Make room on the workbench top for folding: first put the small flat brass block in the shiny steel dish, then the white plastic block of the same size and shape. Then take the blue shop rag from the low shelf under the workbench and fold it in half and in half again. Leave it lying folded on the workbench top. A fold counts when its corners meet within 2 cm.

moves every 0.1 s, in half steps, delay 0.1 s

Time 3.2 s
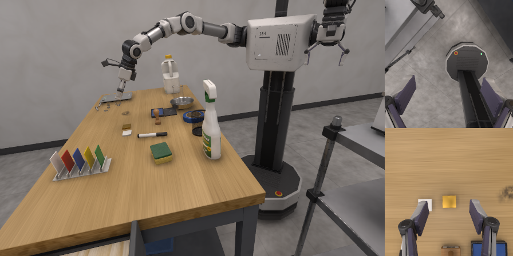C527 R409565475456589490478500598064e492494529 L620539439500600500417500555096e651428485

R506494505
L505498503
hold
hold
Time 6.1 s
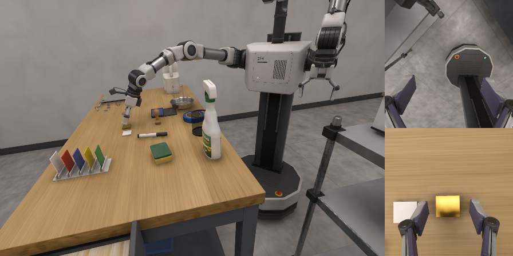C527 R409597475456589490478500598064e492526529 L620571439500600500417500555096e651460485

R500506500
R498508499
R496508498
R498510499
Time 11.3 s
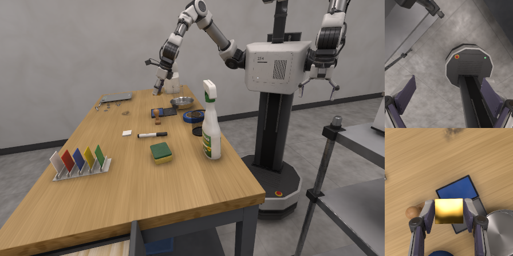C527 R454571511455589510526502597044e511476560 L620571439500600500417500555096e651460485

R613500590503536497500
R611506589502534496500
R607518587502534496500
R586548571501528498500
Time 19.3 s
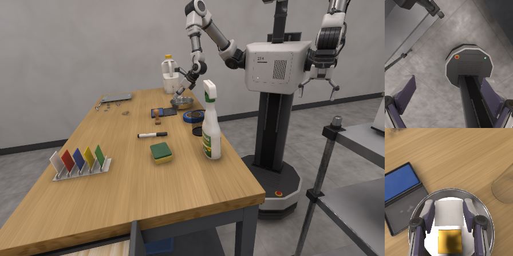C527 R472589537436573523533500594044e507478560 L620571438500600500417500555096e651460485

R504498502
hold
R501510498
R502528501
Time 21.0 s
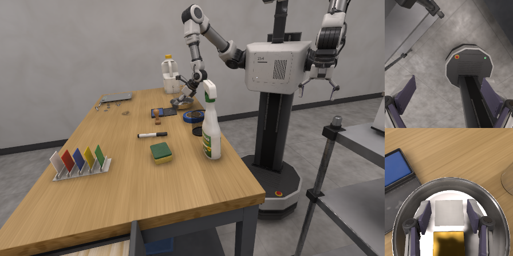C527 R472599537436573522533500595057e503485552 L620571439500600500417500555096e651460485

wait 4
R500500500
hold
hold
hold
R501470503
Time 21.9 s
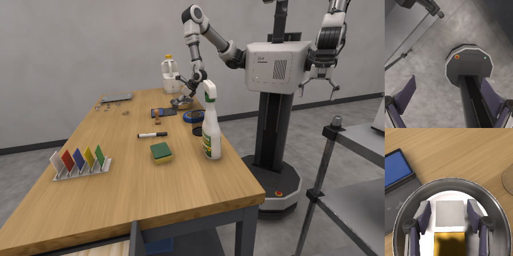C527 R472599537436573522533500595057e503486552 L620571439500600500417500555096e651460485

R504442502500502500500
R518414508498514499500
R535406514496526500500
R557420520492542498500
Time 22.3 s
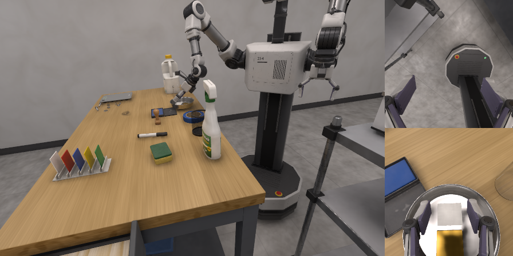C527 R473591537437574524535500594057e507479558 L620571439500600500417500555096e651460485

R573444523490552498500
R582466522490560498500
R584474523490562498500
R587480522489562499500
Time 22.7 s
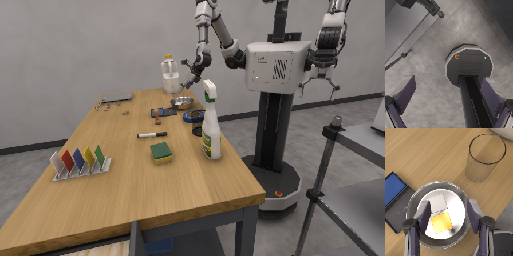C527 R485578541447576537562505578057e525468557 L620571439500600500417500555096e651460485

R589482521487560499500
R592484520489560499500
R594486517489562499500
R594490515489562499500
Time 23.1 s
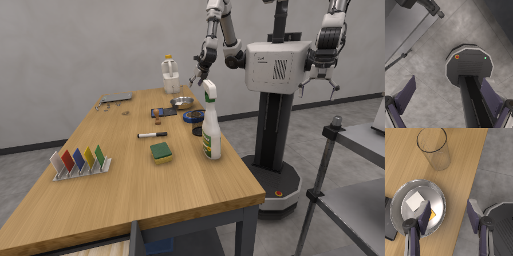C527 R504574545466579550590511543057e545462550 L620571439500600500417500555096e651460485

R595492513488562501500
R596494511489562499500
R594494510489560499500
R586496509489554499500
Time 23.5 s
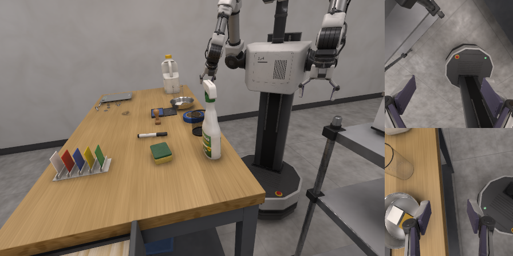C527 R520573547483582554599514508057e556461548 L620571439500600500417500555096e651460485

R572498507491546500500
R545498503496530500500
hold
hold
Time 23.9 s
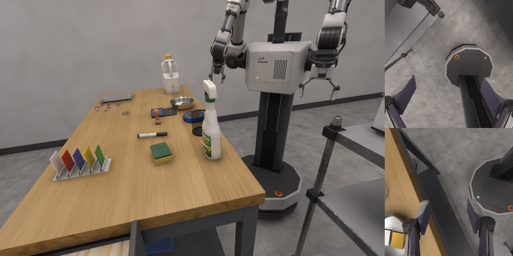C527 R534572548498585552596515478057e568460548 L621571439500600500417500555096e651461485

hold
hold
hold
hold
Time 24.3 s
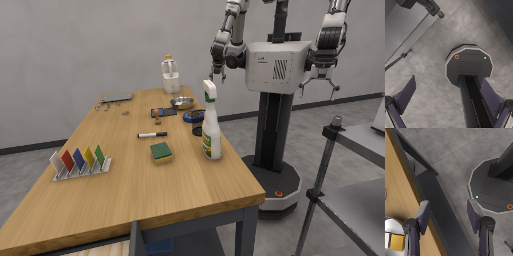C527 R534572548499585552596515477057e567460548 L620571439500600500417500555096e651461485

R502500505
hold
hold
hold
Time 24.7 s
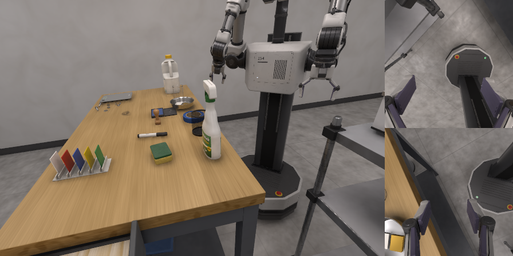C527 R534573548500585552596515477057e567460548 L620571439500600500417500555096e651461485

hold
R501502503 L501502503
R499508502e492510498 L501508503e497510497
R499516502e494518499 L501516503e499520497
R502524501e496526500 L501522503e500528500
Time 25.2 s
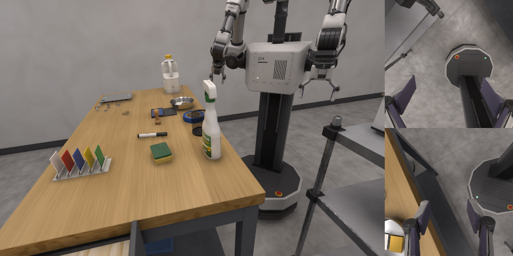C527 R534574548500585552596515477057e566462548 L620573439500600500417500555096e651462485

R502530501e498532499 L501528503e498534499
R501536503e496540498 L501536503e499540497
R501544503e495544497 L502544501e497546497
R501550503e494548495 L500550500e496550494
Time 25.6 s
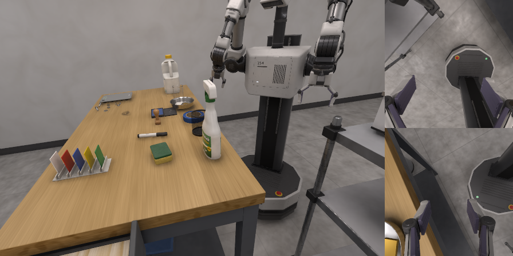C527 R534581548500585552596515477057e566469548 L620580439500600500417500555096e651469485

R502556501e492552490 L499556502e493552490
R502552501e493550490 L499552502e494550493
R501550503e494548493 L501550503e496548494
R501544503e495546497 L501542503e499546497
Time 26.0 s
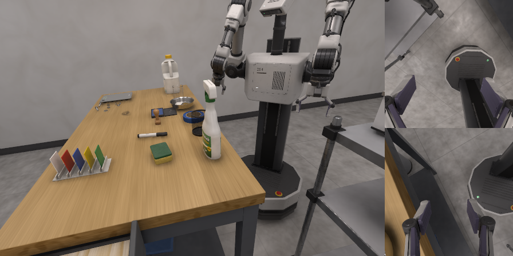C527 R534591548500585552596514477057e565476547 L620590439500600500417500555096e650476484

R501544503e495546497 L503544503e499546497
R502542501e497546501 L501540503e500546500
R502544501e497546501 L501542503e501548498
R502544501e496546500 L500544500e498548499
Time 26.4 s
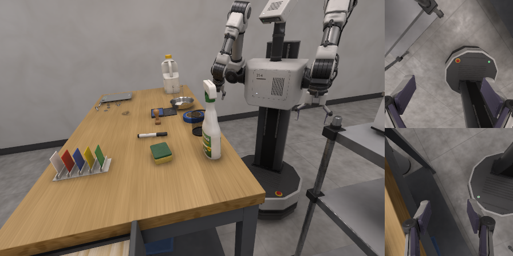C527 R534599548500585552596514477057e565485547 L620598439500600500417500555096e650485484

R501544503e496546500 L502544501e499548497
R499544502e495546497 L501544503e497548497
R501544503e496546498 L501544503e498546499
R502544501e496546498 L501544503e498548499
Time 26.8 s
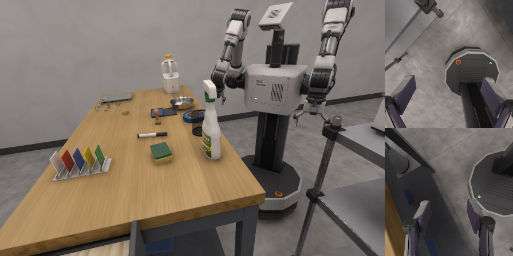C527 R534610548500585552596515477057e565496547 L620608439500600500417500555096e650496484

R502546501e497548497 L500546500e497548497
R502546501e495548497 L499544502e499548497
R501546503e496548498 L501544503e499548497
R499544502e497546501 L501542503e500546500
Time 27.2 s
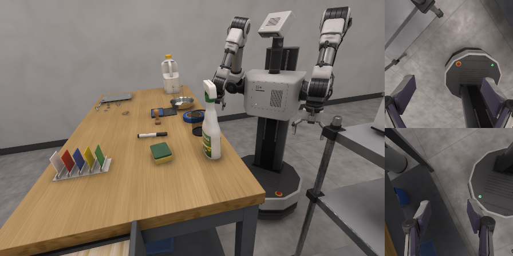C527 R534619548500585552596515477057e565505547 L620617439500600500417500555096e650505484

R501542503e497546501 L501542503e499548497
R502542501e497546501 L500542500e499546497
R502546501e495548496 L500546500e497548497
R500548500e495548496 L501546503e497548497
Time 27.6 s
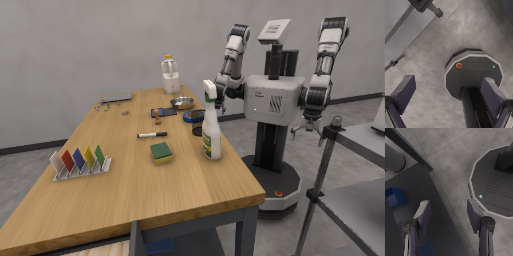C527 R534627548500585552596515477057e565514547 L620626439500600500417500555096e650514484

R501546503e496546498 L501546503e498548499
R501546503e496548498 L501546503e499548497
R501544503e496546500 L501544503e499548497
R500544500e496546500 L502542501e499546497
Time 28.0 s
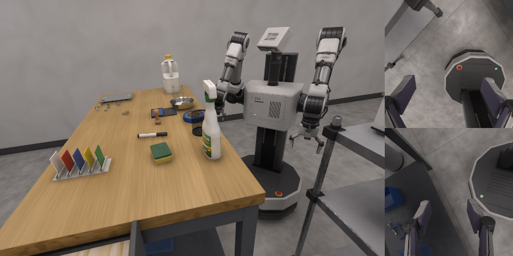C527 R534637548500585552596515477057e565523547 L620635439500600500417500555096e650523484

R500544500e496546498 L500542500e499546497
R502542501e498546499 L500542500e499546497
R502544501e498546499 L501544503e496546498
R502544501e498546499 L501544503e498546499
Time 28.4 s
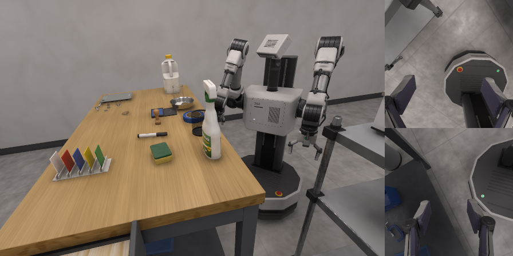C527 R534645548500585552596515477057e565532547 L620644439500600500417500555096e650532484

R501546503e496546498 L501544503e498548499
R501546503e496548498 L500546500e497548497
R501544503e496546500 L500544500e499548497
R500546500e496546498 L501546503e497548497
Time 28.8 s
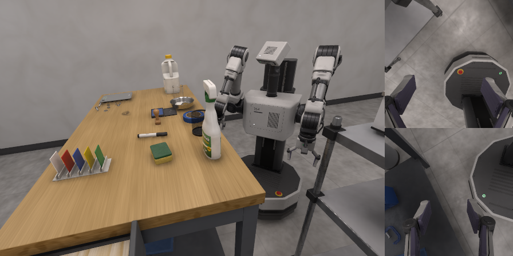C527 R534654548500585552596515477057e565541547 L620653439500600500417500555096e650541484

R500544500e496546498 L501544503e498548499
R502546501e496548498 L501544503e498548499
R502544501e497546501 L500544500e499548497
R501546503e498546499 L500544500e499548497
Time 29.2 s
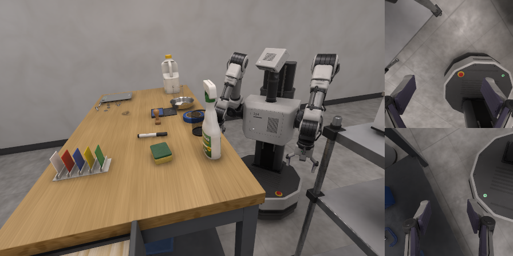C527 R534663548500585552596514477057e565550547 L620662439500600500417500555096e650550484

R500542500e497546503 L500542500e500546500
R502536501e501544507 L501536503e503544503
R502528501e502536510 L501528503e502538505
R501522503e500528504 L501520503e501528503
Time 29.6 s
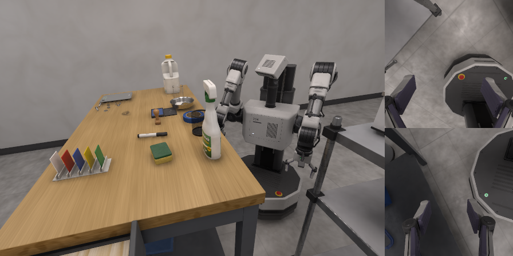C527 R534671548500585552596515477057e566558548 L620669439500600500417500555096e651558485

R499514502e496518500 L500514500e499518497
R500508500 L500508500
hold
hold
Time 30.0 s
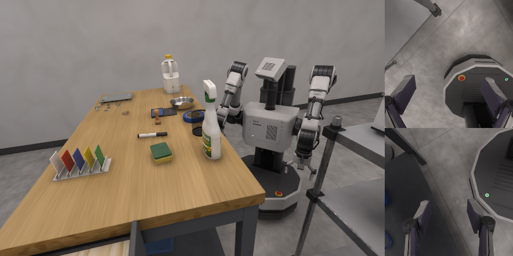C527 R534672548499585552596515477057e567560548 L620671439500600500417500555096e651560485

R501500503
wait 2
R502502501
R502508501e494508499 L501506503e498510499
R501518503e494520499 L501518503e498520499
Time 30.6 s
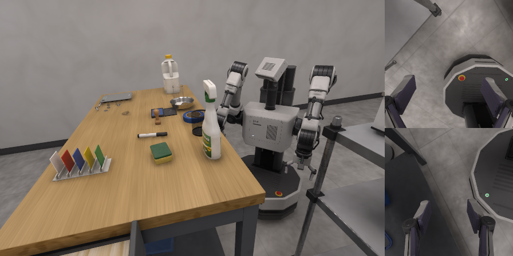C527 R534673548500585552596515477057e566560548 L620671439500600500417500555096e651561485

R499530502e495532502 L499530502e498534499
R500540500e496542500 L500540500e499544497
R500550500e495548496 L500548500e498548495
R502558501e492552488 L502558501e495552491
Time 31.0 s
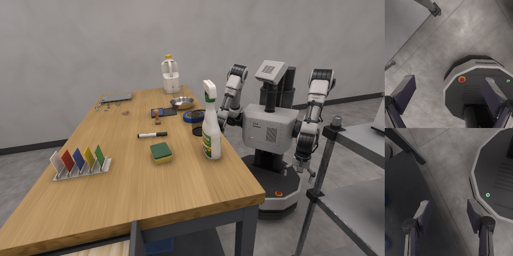C527 R534678548500585552596515477057e566565548 L620677439500600500417500555096e651566485

R501558503e492552488 L501558503e493552490
R502552501e494550493 L501552503e496550494
R500542500e497544503 L499540502e500546500
R500540500e498544504 L500540500e500546500
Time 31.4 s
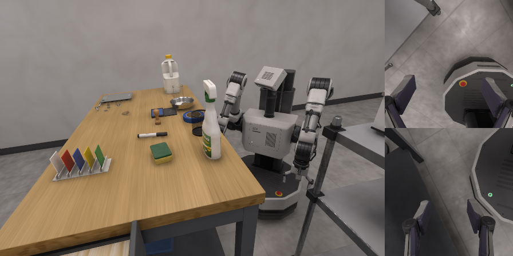C527 R534690548500585552596514477057e565577547 L620689439500600500417500555096e650578484

R500544500e497546501 L500544500e499548497
R502548501e497548497 L502548501e497548497
R502546501e496546498 L501546503e499546497
R501542503e497546501 L501542503e500546500
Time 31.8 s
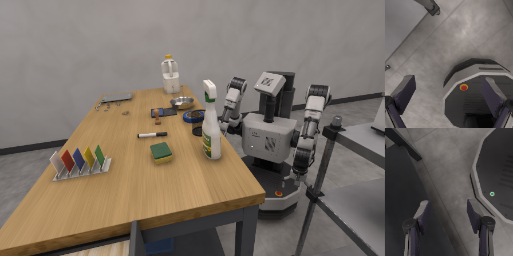C527 R534699548500585552596515477057e565586547 L620698439500600500417500555096e650587484

R499544502e497546501 L500542500e498546499
R500546500e496548498 L500544500e499548497
R502548501e497548497 L500548500e497548497
R502546501e496546498 L501546503e499546497
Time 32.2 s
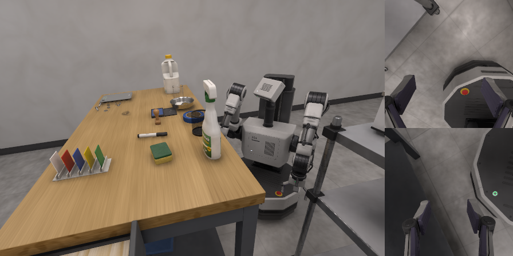C527 R534707548500585552596515477057e565593547 L620705439500600500417500555096e650593484

R501544503e496546500 L501544503e498546499
R500542500e497544503 L500540500e500546500
R500544500e497546501 L500544500e498548499
R500546500e498548499 L500544500e499548497
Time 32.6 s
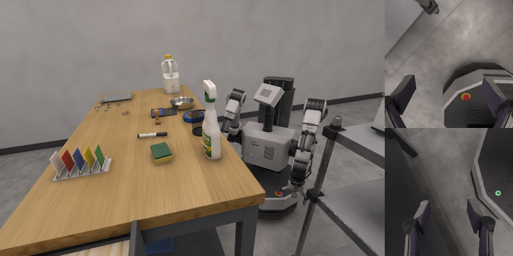C527 R534717548500585552596514477057e565604547 L620715439500600500417500555096e650605484

R502546501e498548499 L501546503e499548497
R502542501e499546502 L501542503e502546501
R502534501e502542510 L500534500e504544506
R500522500e502530510 L500520500e504532506
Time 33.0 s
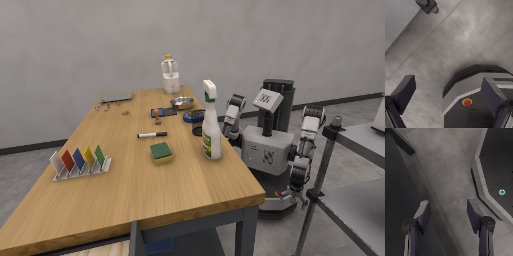C527 R534725548500585552596515477057e566613548 L620724439500600500417500555096e650613484

hold
hold
hold
hold
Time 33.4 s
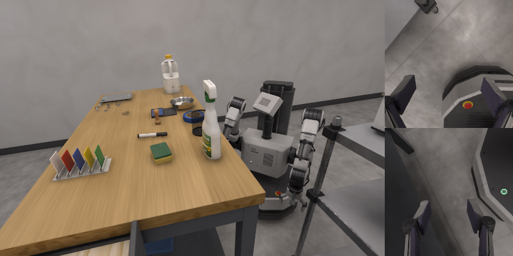C527 R534727548500585552596515477057e566615549 L620726439500600500417500555096e651615485

hold
R486506478495506506527
R468510450489514515500
R446516420482524525500
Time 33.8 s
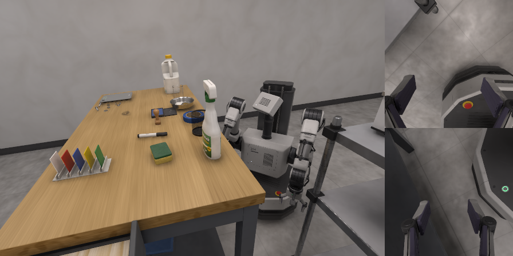C527 R531728544498587549594518472076e564615547 L620726439500600500417500555096e651615485

R435518402478530529500
R426522389473534534500
R420524382472536536500
R418524381470536537500
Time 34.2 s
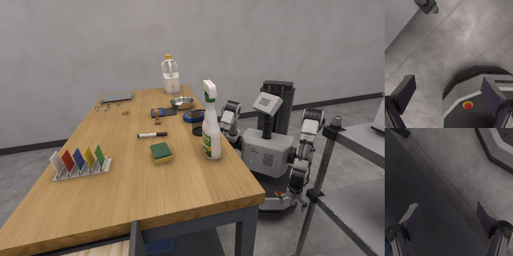C527 R517732524489592538581530449084e555620540 L620726439500600500417500555096e651615485

R417522378470536537500
R419520379468536536500
R419520379468536536500
R419520379466536535500
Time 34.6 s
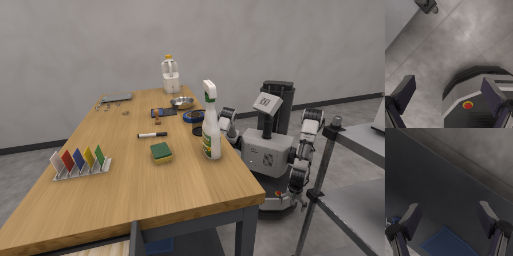C527 R501736501475594525557535426084e547627530 L620726439500600500417500555096e651615485

R420520377465536537500
R420520377464534536500
R419520379463534533500
R416520382459532532500
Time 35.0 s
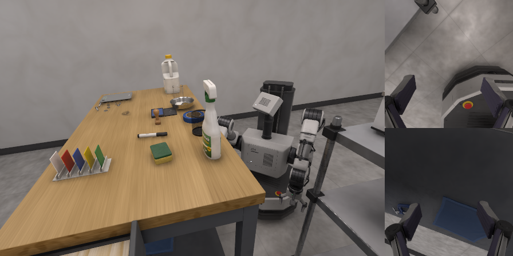C527 R486741477459590513530527408084e540638519 L620726439500600500417500555096e651615485

R417520389458532529500
R425516406462526524500
R439512428467520518500
R456506453476514513500
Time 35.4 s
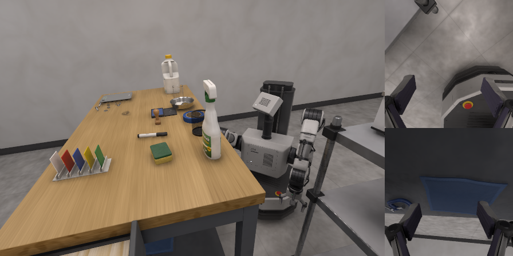C527 R472744461448585503511510401084e534648513 L620726439500600500417500555096e651615485

R470504471482510509500
R485500484
hold
hold
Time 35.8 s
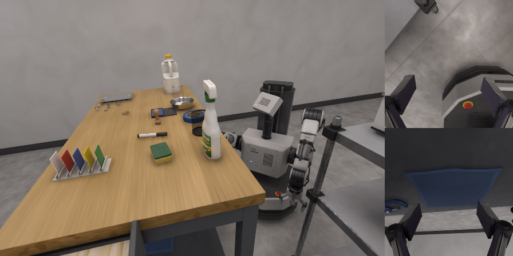C527 R467745455443582498504500400084e531653511 L620726439500600500417500555096e651615485

hold
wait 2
R498498499
hold
hold
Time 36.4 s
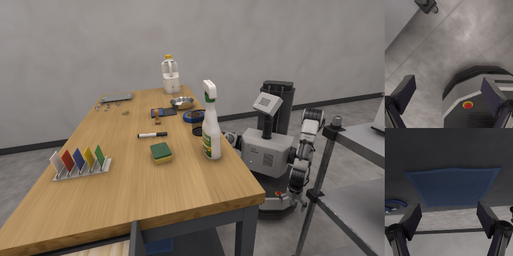C527 R467745455443582497505500400084e531653511 L620726439500600500417500555096e651615485

hold
R484524497500500500492
R465552495500498500500
R442584493
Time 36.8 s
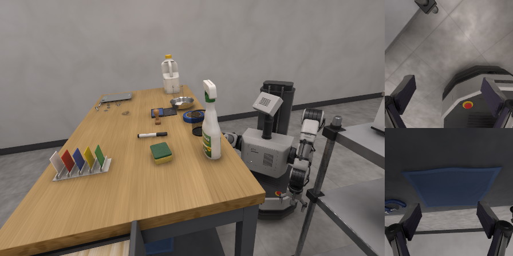C527 R465747455443582498505500400081e530654511 L620726439500600500417500555096e651615485

R432596491497496501500
R429600491497496501500
R435592492499496502500
R452566493499496502500
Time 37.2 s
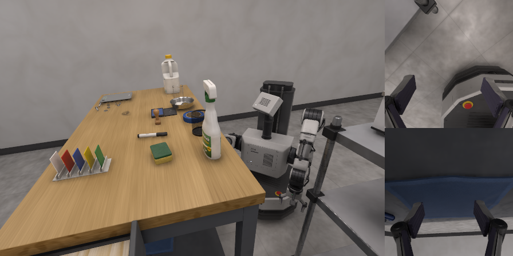C527 R452766453444583496507500400076e519671508 L620726439500600500417500555096e651615485

R471542496
R486516498
hold
hold
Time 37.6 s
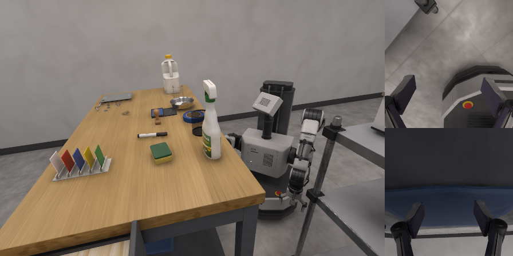C527 R447774452443582495508500400076e514683507 L620726439500600500417500555096e651615485

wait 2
R502502501
R502508501
R502512501
R502512501
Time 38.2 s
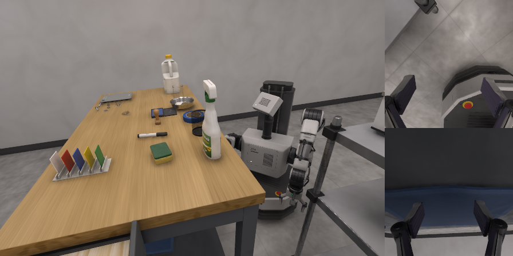C527 R447774452443582495508500400076e514683507 L620726439500600500417500555096e651615485

R502510501
R502510501
R500510500
R500512500
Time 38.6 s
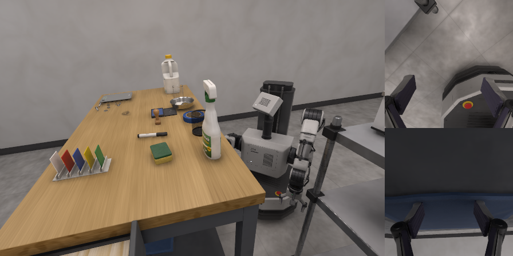C527 R447777452443582495508500400076e514685507 L620726439500600500417500555096e651615485

R502498501
hold
hold
hold
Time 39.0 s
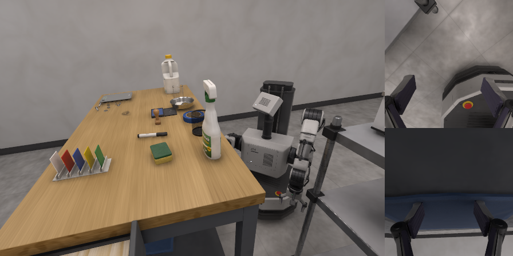C527 R447777452443582495508500400076e514685507 L620726439500600500417500555096e651615485

hold
hold
R499498502500500500490
R499500502500500500490
R500500500500500500490
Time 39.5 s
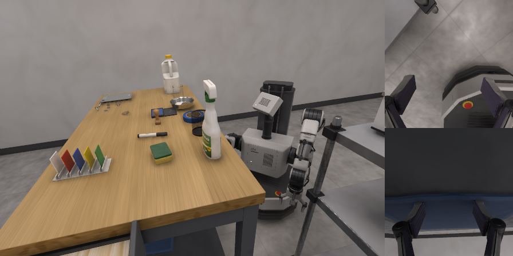C527 R447777452443582495508500400068e514685507 L620726439500600500417500555096e651615485

R500504500500500500490
R500504500500500500490
R501504503500500500490
R501504503500500500490
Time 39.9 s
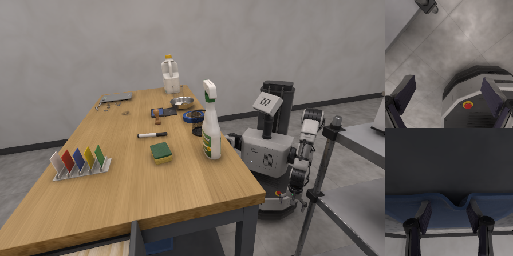C527 R447776452443582495508500400049e514685507 L620726439500600500417500555096e651615485

R501504503498500499490
R499504502498500499490
R499504502501500498490
R499504502501500498490
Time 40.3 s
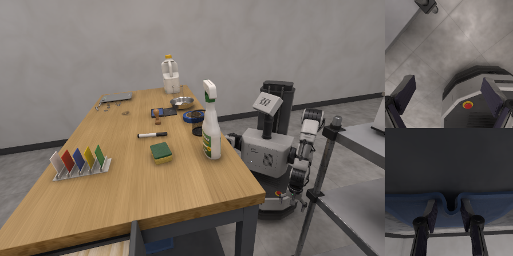C527 R447776452443582495508500400034e514684507 L620726439500600500417500555096e651615485

R499504502500500500490
R501502503
R501502503500500500497
R501502503500500500490
